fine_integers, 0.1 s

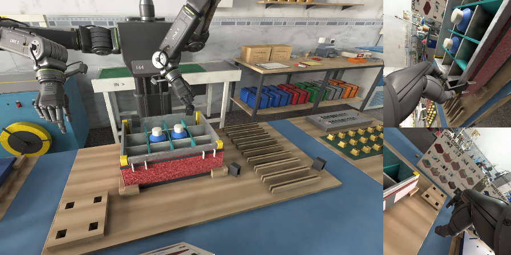R 493 -296 206, 0 0 -100, 100 0 0, 32, tips 13 8 104, 13 70 105, 5 37 62, -8 34 55, -18 33 50. L 380 100 161, -4 51 -86, -100 1 5, 7, tips 13 -26 104, 13 -54 105, 5 -37 53, -8 -36 47, -17 -33 44. Base. Camera 1034 -86 482, -82 25 -52, 28 96 1
49292,-29645,20563,22205,22219,85,3220,1281,846,10448,1295,6975,10545,523,3676,6209,-836,3365,5517,-1775,3265,4980,38018,10013,16078,-19182,19592,5807,677,1329,-2617,10383,1341,-5365,10486,512,-3742,5286,-839,-3613,4669,-1727,-3312,4437,0,0,0

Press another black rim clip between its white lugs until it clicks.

49282,-29652,20572,22186,22235,101,3219,1228,864,10440,1298,6980,10543,524,3677,6219,-839,3372,5482,-1796,3308,4943,37940,10143,15485,-19179,19601,5812,0,1481,-4289,9807,1493,-3796,9951,512,-3744,5280,-861,-3540,4702,-1685,-3345,4447,-10,-10,-1
